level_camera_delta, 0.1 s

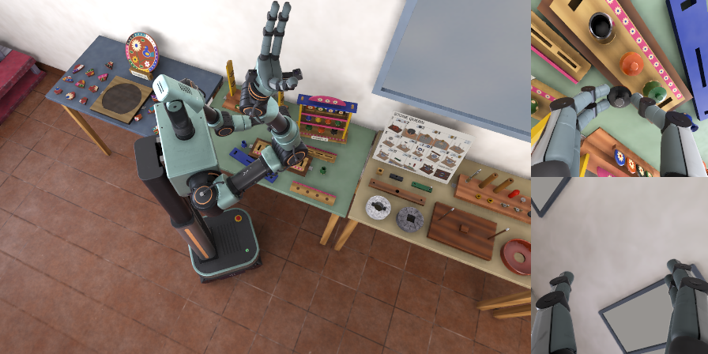R 25 465 496, 30 -93 -23, -13 -28 95, 126, tips 0 -75 146, 12 74 147, -12 74 147. L 49 1683 1056, -1 100 -3, -93 -2 -36, 29, tips 0 24 145, 12 -21 146, -12 -21 147. Base. Camera 2553, -2 90 44, 100 3 0

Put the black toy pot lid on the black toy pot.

R500500500 L537502460501516499485t500493498i500504499m500506499 B500500500
